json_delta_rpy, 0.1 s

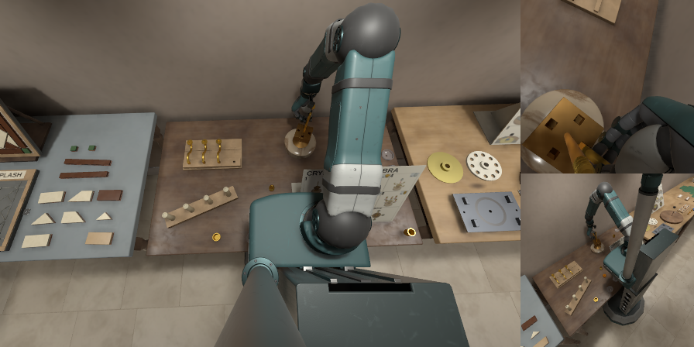R 544 -36 150, -22 -55 -81, 35 73 -59, 7, tips 15 35 124, 23 57 125, 6 57 125. Base. Head 0 69. Camera -4 173 898, 36 0 -93, 0 -100 0

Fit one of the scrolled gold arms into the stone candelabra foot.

{"arm": {"position": {"x": -0.3, "y": 0.7, "z": -2.2}, "grip": 0.00}}
